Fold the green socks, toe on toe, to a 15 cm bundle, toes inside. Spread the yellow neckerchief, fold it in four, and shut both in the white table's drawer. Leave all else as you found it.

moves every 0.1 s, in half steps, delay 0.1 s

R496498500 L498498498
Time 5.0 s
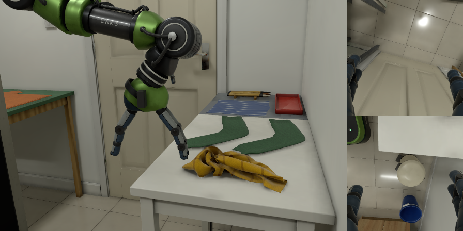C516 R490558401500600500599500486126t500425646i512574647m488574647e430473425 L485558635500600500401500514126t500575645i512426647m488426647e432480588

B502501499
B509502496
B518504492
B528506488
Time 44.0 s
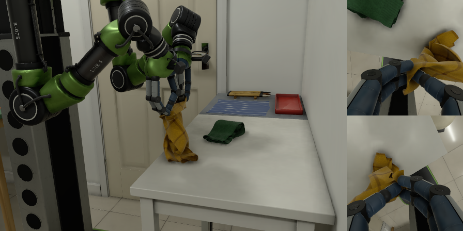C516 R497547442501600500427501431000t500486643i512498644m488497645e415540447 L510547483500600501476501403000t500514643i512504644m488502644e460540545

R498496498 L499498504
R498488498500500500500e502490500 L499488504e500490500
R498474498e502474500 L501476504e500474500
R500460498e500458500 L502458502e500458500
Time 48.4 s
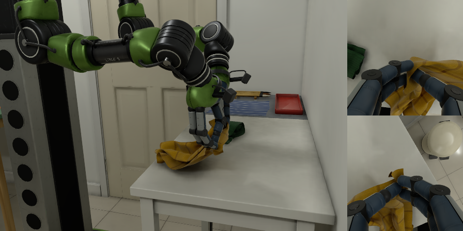C516 R525562412510599497428505431000t500486643i512498644m488497645e429501440 L539562453510599496476499403000t500514643i512504644m488502644e474498531

R591576466496500489500 L597576473495498487500
R584564470493500487500 L587566477495500487500
R566556475 L572558482496500489500
R549550480497500493500 L553550490
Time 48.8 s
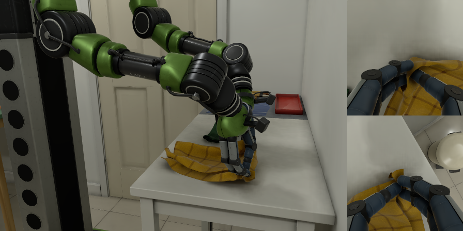C516 R541576407516599495428508431000t500486643i512498644m488497645e445497433 L555576448516598494476498403000t500514643i512504644m488502644e488490520

R528534487497502494500 L530534496
R513518493 L515516503499498496500
hold
L500502508
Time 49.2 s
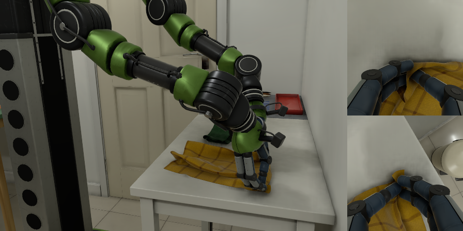C516 R548582404519598494428510431000t500486643i512498644m488497645e453494429 L562582445519598493476498403000t500514643i512504644m488503644e499481513

R498502498
Li500512493
Ri500488493 Lt500482492i500511493m500513493
R495502495t500511496i500498497m500496496 L502502510t500489495i500501497m500503497
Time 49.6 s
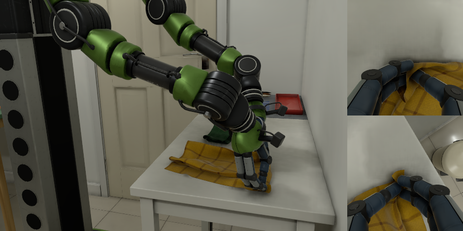C516 R548582404520598493428510431000t500486643i512498644m488497645e453494429 L562582446520598493476498403000t500514643i512504644m488503644e499481513

R493502493t500498501i500515502m500514501 L502502512t500502501i500486502m500486502
R492502491t500490502i500523502m500521501 L503502514t500510503i500480503m500476503
R490500492t500488503i500526503m500522502 L501502516t500512503i500472503m500475503
R491500496i500517501m500527502 L499500515t500511502i500480502m500473503
